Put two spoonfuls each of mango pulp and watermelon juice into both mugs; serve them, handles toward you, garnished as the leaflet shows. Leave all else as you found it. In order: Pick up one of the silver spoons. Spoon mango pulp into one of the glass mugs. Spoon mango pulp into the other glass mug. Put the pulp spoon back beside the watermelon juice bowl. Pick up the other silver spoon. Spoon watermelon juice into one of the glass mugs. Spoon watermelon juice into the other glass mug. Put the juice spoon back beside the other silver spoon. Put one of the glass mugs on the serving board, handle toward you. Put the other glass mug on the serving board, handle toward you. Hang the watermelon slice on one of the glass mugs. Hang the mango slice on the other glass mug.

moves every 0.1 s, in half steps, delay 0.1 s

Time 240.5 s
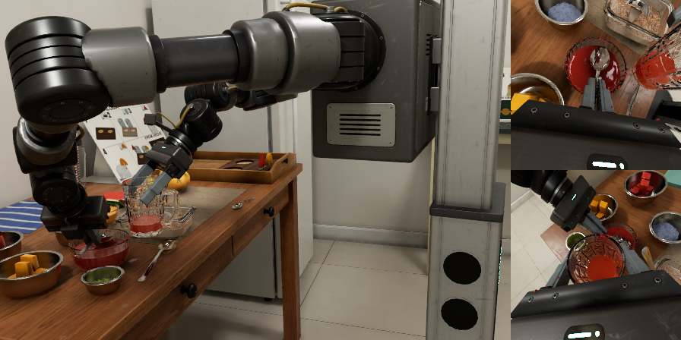C513 R433565486438564456442500582081e499519576 L412583478501572570600498501006e445501384

L509388504501502502500e519452472
L514404503492500500500e516452477
L514420491492500498500
L513434480
L511450480
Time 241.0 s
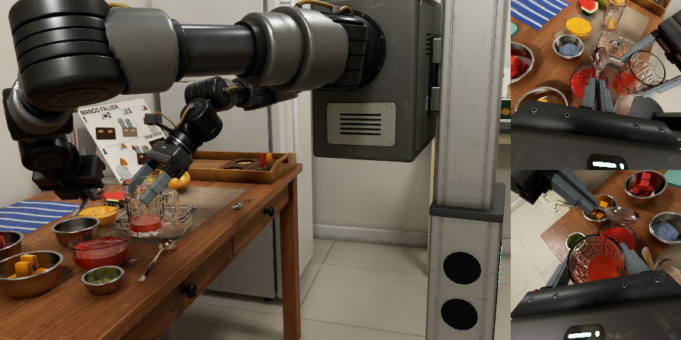C513 R434565486437564456442500582081e499519576 L414559476499564577600500501006e452493374

L511464488
L509480496
hold
hold
hold
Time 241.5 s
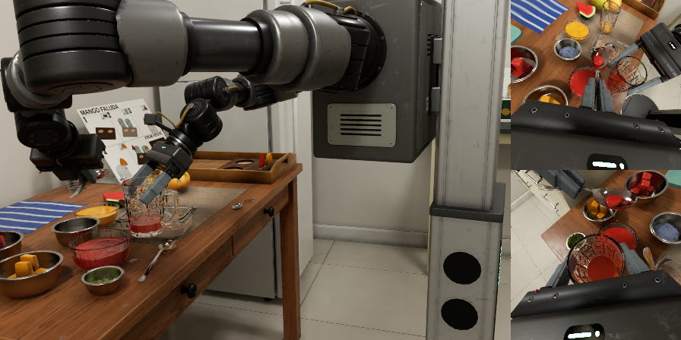C513 R434565485437564456442500582081e499519576 L416551473500564577600499501006e455491370

hold
hold
hold
hold
hold
